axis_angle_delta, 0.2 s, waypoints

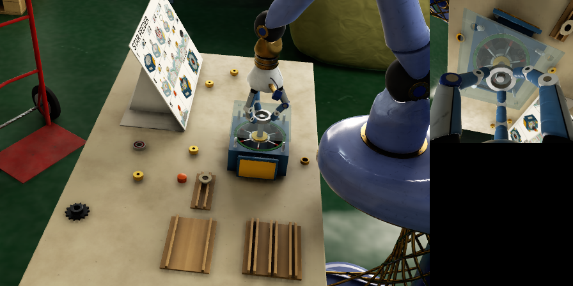R 394 -13 139, -2 0 -100, 100 4 -2, 43, tips 0 -30 145, 25 15 145, -25 15 145. Base. Camera 167 1191 980, 22 -76 -61, -95 -31 4

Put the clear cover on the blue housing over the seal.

position: 0.0 0.0 -0.5; rotation: 0.18 -0.98 -0.05 0.1; gripper: 2.9; thumb: 0.0 3.0 -1.5; index: -3.7 -2.1 -2.5; middle: 3.7 -2.2 -2.5
